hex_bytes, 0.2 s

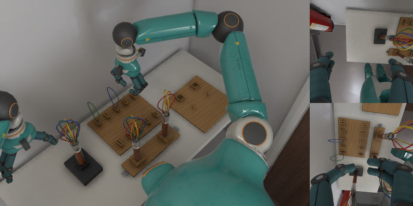R -88 861 717, -1 100 -1, 82 0 -58, 24, tips 0 -21 129, 12 20 131, -12 20 131. L -337 802 421, -2 100 1, 70 1 72, 126, tips 0 75 145, 12 -74 147, -12 -74 147. Base. Camera 1155, 0 80 60, 100 0 0

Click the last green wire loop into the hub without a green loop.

76B6569608067FC721CEE800800800800800800800800800800800800800800800000800800800800800800800800800800800800
